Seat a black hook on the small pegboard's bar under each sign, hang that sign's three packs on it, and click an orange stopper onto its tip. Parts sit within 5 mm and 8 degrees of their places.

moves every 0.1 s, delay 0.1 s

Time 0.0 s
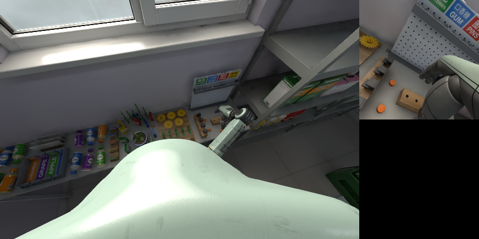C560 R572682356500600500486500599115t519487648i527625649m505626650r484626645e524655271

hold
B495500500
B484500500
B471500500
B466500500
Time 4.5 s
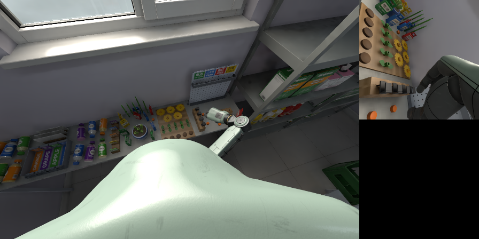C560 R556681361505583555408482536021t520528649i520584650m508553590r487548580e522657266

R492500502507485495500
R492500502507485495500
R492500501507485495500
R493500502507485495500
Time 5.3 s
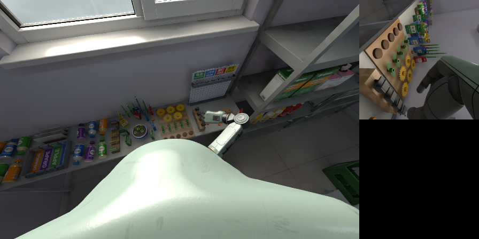C560 R548680363488568572401495488021t520528649i520584650m508553590r487548580e525655270

R495500501504490497500
R497500501503494498500
hold
hold
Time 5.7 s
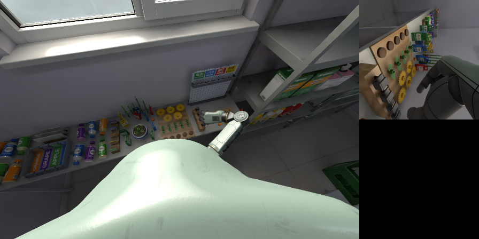C560 R546680364481564574403500475021t520528649i520584650m508553590r487548580e526654272

hold
R500503500
R500510500e500509500
R500518500e500518500
R500521500e500522500
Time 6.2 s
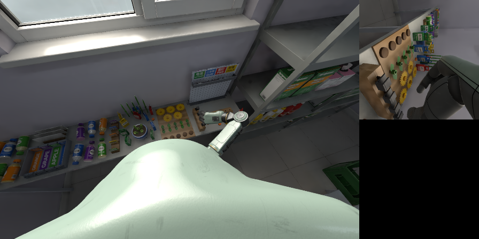C560 R546681364481564574403500475021t520528649i520584650m508553590r487548580e526653273

R500518500e501521501
R500512500e501515501
hold
hold
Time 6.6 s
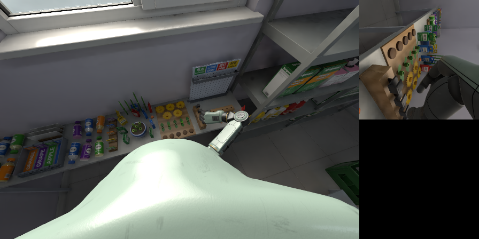C560 R546680364481564574403500475021t520528649i520584650m508553590r487548580e526654273

hold
hold
R499505502500499500500
R499510504
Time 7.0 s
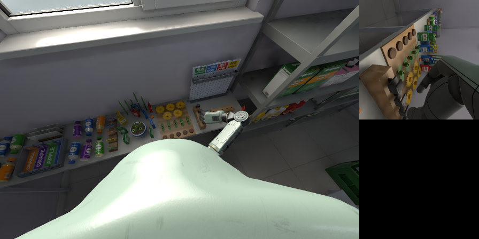C560 R546680364481564574403500475021t520528649i520584650m508553590r487548580e526654273

R499513505500499500500
R498514506
R498513506
R498512505
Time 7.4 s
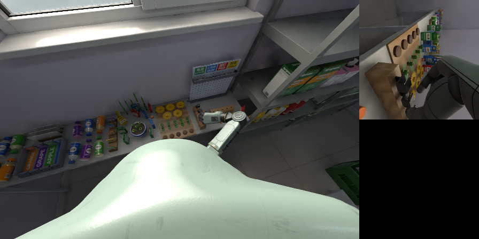C560 R545686367480564574403500474021t520528649i520584650m508553590r487548580e527653274

R499509503
R500505502
R500503501
hold
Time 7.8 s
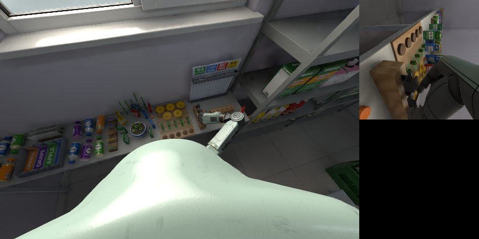C560 R545689368480564574403500474021t520528649i520584650m508553590r487548580e527653275

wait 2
Rt500504500i500497500
Rt500506500i501494500
Ri501494500
Rt500505500
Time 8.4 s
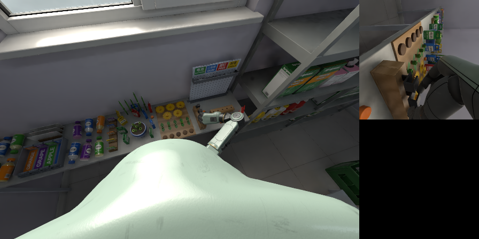C560 R545690368480564574403500474019t520530649i520583650m508553590r487548580e527653275

Rt499505500i500496500
Rt500501500i500499500
Rt500505499i500495499m500500498r500500498
Rt501507498i501492498m500499496r500500496
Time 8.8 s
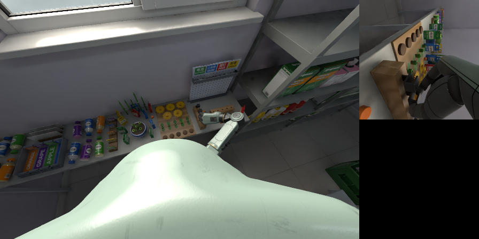C560 R545690368480564574403500474010t519536649i521577650m508553590r487548580e527653275

R500497500t500505499i500495499
R500494500t500505499m500500496r500500496
R500487500m500500496r500500497
R500479500t501506499i501495499m500500496r500500497
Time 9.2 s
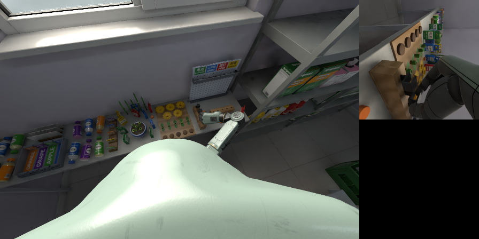C560 R545688368480564574403500474008t519537649i521576650m508552585r487549576e527653275

R500472500i501494499m500500496r500501497
R500469501m500500497r500501497
R502473502497502502500i501493498m500501497
R505481504493507506500t500507498r500501498
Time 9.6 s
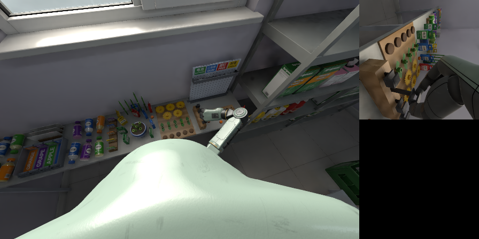C560 R545679368480564574403500474008t520537649i521576650m508552581r487549572e528653276

R508492506489513509500m500501498r500501498
R512502508485518511500
R514507510483520513500m500501498r500501499
R514508510483521513500i501493498r500501499
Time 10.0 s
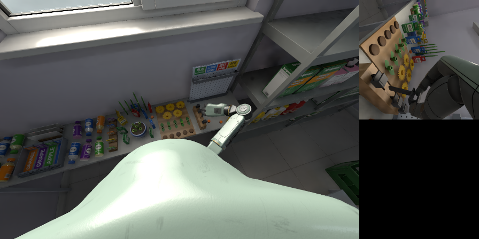C560 R549673370485574566401485493008t519538649i521575650m508553578r487550569e530651278

R514509510482521513500
R515508510482521513500t501508498m500500499r500501499
R515508510482521512500
R515509510483521512500
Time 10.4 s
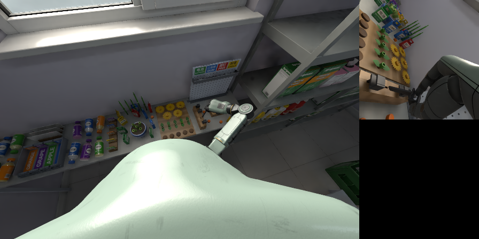C560 R556678374486587547410469531008t519537649i521575650m508554576r487552568e534648281

R515509510483521512500
R516509510482521513500
R516509510482521513500
R516510510483521512500
